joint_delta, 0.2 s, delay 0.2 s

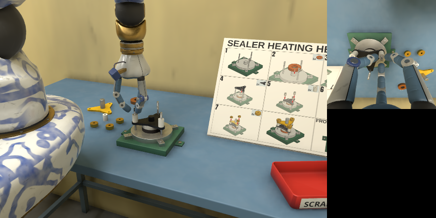R joints 62 31 48 136 -47 32 -37, 354 -108 105, -1 0 -100, 50 87 -1, 18, tips 0 -17 146, 15 8 147, -16 8 147. Torso joints 584. Base. Camera -280 -458 404, 85 35 -39, 38 -92 0

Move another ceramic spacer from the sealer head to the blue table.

R445530435502438462556501t500500500i500500500m500500500 B500500500
